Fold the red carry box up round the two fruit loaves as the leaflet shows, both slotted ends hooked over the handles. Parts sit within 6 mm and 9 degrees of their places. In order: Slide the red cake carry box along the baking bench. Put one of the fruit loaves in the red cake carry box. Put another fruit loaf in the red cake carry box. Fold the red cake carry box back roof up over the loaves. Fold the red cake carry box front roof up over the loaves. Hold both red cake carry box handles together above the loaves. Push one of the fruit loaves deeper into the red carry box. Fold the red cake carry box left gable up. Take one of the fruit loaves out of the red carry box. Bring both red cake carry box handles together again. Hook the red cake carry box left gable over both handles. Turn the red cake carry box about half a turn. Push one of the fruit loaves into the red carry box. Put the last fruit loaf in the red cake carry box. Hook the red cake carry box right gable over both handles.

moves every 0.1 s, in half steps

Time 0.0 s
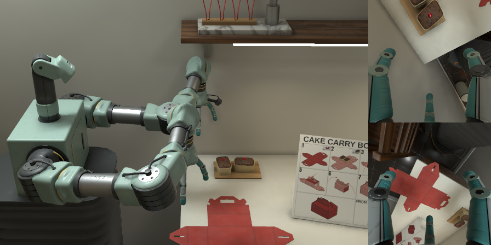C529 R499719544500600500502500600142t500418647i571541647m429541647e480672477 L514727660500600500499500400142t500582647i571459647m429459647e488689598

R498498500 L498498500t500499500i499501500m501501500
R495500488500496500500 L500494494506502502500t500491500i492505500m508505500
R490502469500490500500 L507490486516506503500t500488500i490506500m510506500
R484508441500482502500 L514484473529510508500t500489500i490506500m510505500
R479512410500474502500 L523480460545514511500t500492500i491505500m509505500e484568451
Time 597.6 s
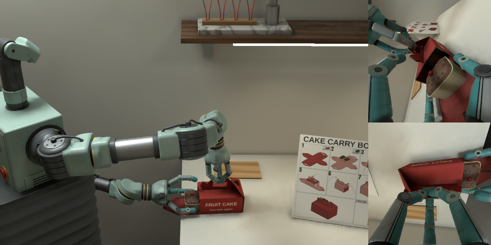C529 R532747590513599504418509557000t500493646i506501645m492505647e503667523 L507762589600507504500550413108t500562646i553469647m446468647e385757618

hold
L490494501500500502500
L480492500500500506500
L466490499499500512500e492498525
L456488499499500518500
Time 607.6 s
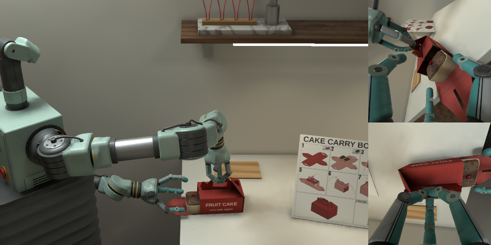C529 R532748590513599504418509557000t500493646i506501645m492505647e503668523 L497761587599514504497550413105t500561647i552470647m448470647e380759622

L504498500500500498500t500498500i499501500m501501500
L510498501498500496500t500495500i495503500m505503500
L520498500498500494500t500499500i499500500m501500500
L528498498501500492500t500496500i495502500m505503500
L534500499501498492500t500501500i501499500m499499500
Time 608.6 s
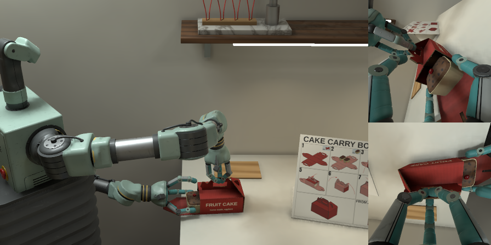C529 R532747590513599504418509557000t500493646i506501645m492505647e503667524 L507762587600507505501550413101t500559647i550471647m449471647e385757616

hold
L498496500
hold
hold
L496498500t500495500i497502500m503502500
L496500500t500493500i496503500m504503500
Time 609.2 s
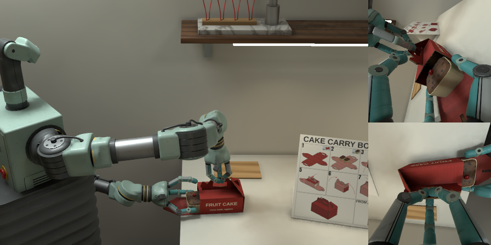C529 R532747590513599504418509557000t500493646i506501645m492505647e503667523 L507762587600507505501550413100t500558647i550471647m449471647e386757616

Lt500494500m504503500
Lt500498500i496502500m505503500
Li496502500
Lt500498500
Lt500497500m504503500
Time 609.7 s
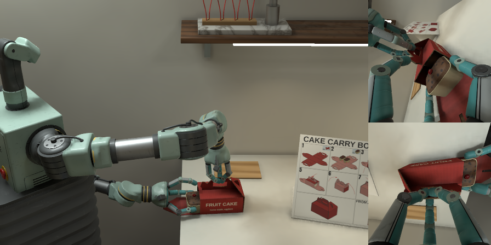C529 R532747590513599504418509557000t500493646i506501645m492505647e503667523 L507762587600507505501550413091t500554647i544475647m452472646e386757616

Lt500499500m501502500
Lt500497500i495503500m505504500
hold
L498498502t500496500m506504500
Lt500496500i497502500m506504500
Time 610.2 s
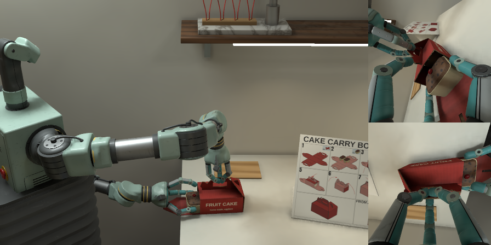C529 R532747590513599504418509557000t500493646i506501645m492505647e503667523 L507763587600507505501550413086t500554647i539477647m454472646e386757616

Lt500495500
Lm506505500
L496494500t500495500i498501500
L492490501
L488486501i499500500
L482480503t500496500i501500500m504504500
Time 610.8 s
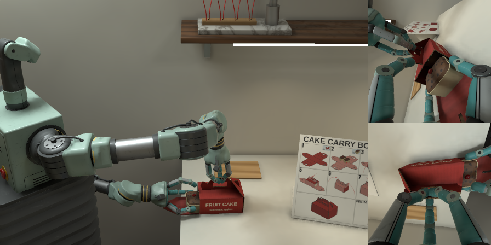C529 R532748590513599504419509557000t500493646i506501645m492505647e503667524 L507762587600507505501550413083t500553647i537479647m455472647e385757616

L475476508i501499500e490498525
L468476522500502500500t500497500i502499500m503503500
L471478540
L477486558
L486492573t500495500i499501500m506505500
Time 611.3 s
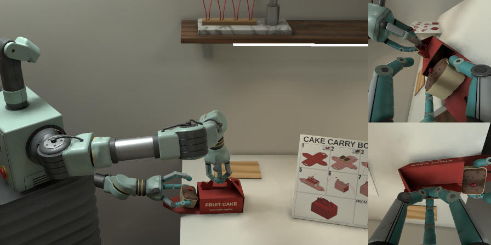C529 R532747590513599504419509557000t500493646i506501645m492505647e503667524 L502758592600507504500550413085t500553647i539478647m454472647e381757624

L492494582i498501500m507505500e487486563
L493494586e489482565
L493494586e489482565
L494496584m505505500e489482559
L498496580t500496500i501499500m504504500e492480552
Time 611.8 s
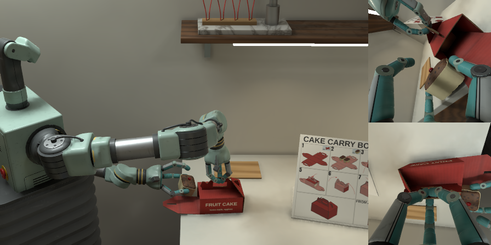C529 R532748590513599504419509557000t500493646i506501645m492505647e503667523 L501758607600507504500550413083t500553647i537479647m455472647e378754637

L502498574t500497500m503504500e497480544
L509498567i502499500
L512500553
L513500541t500496500i500500499m505504500
L508498529t500495499i498501499m506505499
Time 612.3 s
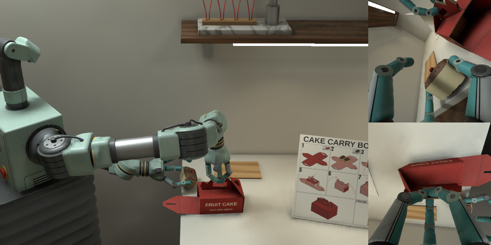C529 R532747590513599504419509557000t500493646i506501645m492505647e503667523 L503759622600507504500550413085t500553647i538478647m454472647e378751643

Lm507505500
hold
Lt500496500m505504500
L498496500i501500500
Li502499501m504504500
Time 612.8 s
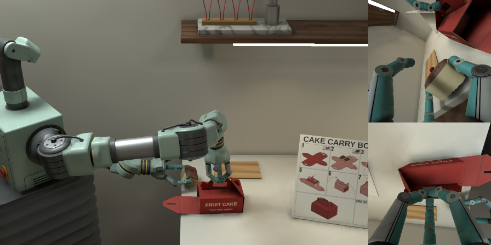C529 R532747590513599504419509557000t500493646i506501645m492505647e503667523 L504759624600507504500550413083t500553646i537479646m455472647e378751644

Lt500497501m503503500
L498496500t500497500
R496496498502500498500 L504498500t500496500
R496496494506500498500 L514498501500498500500t500494500i498501500m506505500
R497496488510500501500 L530498502
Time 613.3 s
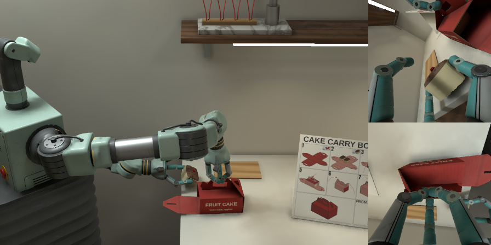C529 R532748590514599505419508557000t500493646i506501645m492505647e503668522 L505759624600507504500550413085t500553647i539478647m454472647e379751643

R497494482516500501500 L540500503i497501499m507505499
R498490476520500502500 L538502501i499501499m506505499
R498488470526500500500 L528504502t500496500m505504500
R499488464530500500500 L512504499t500497500i502499501m504504500
R499488460534500501500 L498504502m503504500e506498496
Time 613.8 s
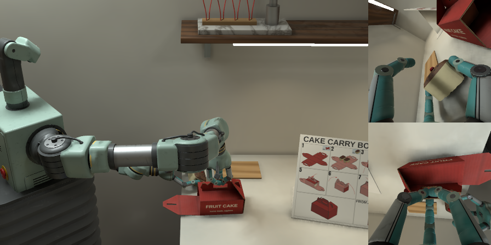C529 R532747586513598517418501558000t500493646i506501645m492505647e503670509 L512760624600507505501550413082t500552647i536479646m455472647e385750639

R499488460534500501500 L488506499e498502500
R499492460534500501500 L482508501i501499500m503504500e492504501
R499494466530500502500 L482508501t500498500e490506499
R498496470526498502500 L482508501e490506497
R498496478520500502500 L486506501t500497500m504504500
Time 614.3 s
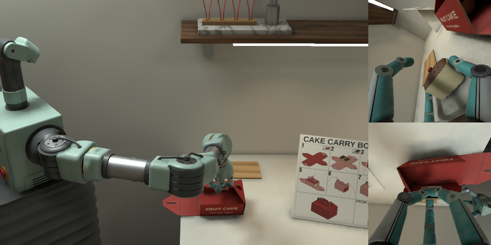C529 R533745578512591541418485556000t500493646i506500645m491505647e499675491 L510762624600507505501550413084t500552647i539478647m455472647e383751639

R497496484514500499500 Lt500496500i498501500m505505500
R497496490 L494500500t500495500m506506500
hold
R496496498502500500500 Lm505505500
Lt500497500i500500499m504505500
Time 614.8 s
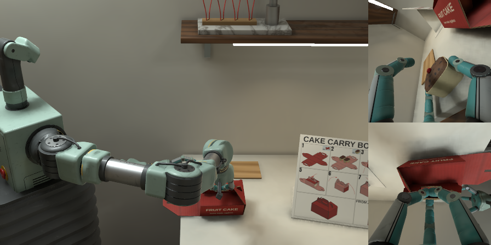C529 R533745576512588546418482555000t500493646i506500645m491505647e497677486 L509763624600507505501550413082t500552647i537478647m455472647e382751639

Li501500500m503504500
Li502499500
R496496496504500500500 Lt500498500i502499500m503504500
R497496486512500499500 Lt500501500i506497500m500502500
R498498474524500500500 Lt500504500i510494500m497500500
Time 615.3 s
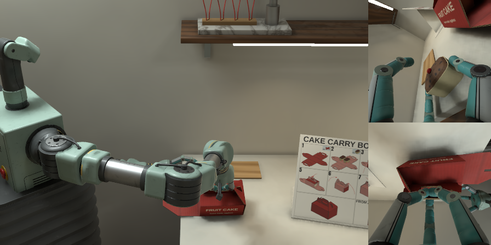C529 R533745575511587548419480555000t500493646i506500645m491505647e497677485 L509763624600507505501550413085t500553647i539477647m454471647e382751639

R497502458536500501500 Lt500505500i511494500m496500500
R499502464 Lt500504500m496500500
R496498494504500500500
R496494526480500498500
R497492542470500498500
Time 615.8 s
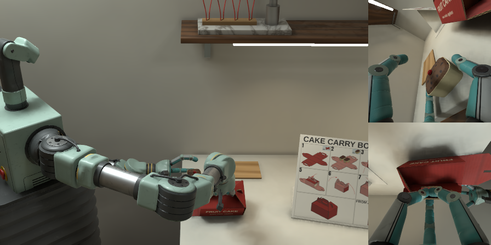C529 R533745572511581557418475552000t500493646i506500645m491505647e494680478 L509763624600507505501550413100t500558647i550471647m449470647e382751639

R497494536472500498500
hold
R498496506 Lm501500500
hold
hold
